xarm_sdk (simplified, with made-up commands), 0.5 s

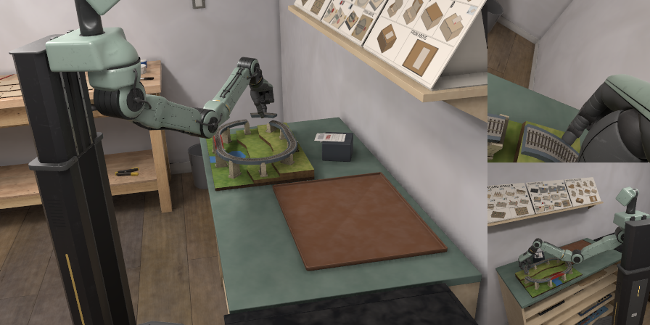R 349 757 125, 15 0 -99, 10 99 2, 14, tips 19 32 148, 21 75 150, 8 54 76, -13 52 68. Base. Camera 744 -1348 876, -21 88 -42, 98 20 -6
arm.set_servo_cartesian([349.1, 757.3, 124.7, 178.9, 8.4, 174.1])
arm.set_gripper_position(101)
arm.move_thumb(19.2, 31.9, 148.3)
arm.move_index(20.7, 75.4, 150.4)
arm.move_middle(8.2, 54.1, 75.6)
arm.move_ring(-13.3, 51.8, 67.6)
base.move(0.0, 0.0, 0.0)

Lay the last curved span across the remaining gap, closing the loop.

arm.set_servo_cartesian([327.0, 766.6, 112.3, 179.0, 7.9, 174.6])
arm.set_gripper_position(0)
arm.move_thumb(20.9, 45.6, 144.8)
arm.move_index(22.5, 63.0, 147.1)
arm.move_middle(8.2, 53.4, 76.2)
arm.move_ring(-13.3, 51.1, 67.9)
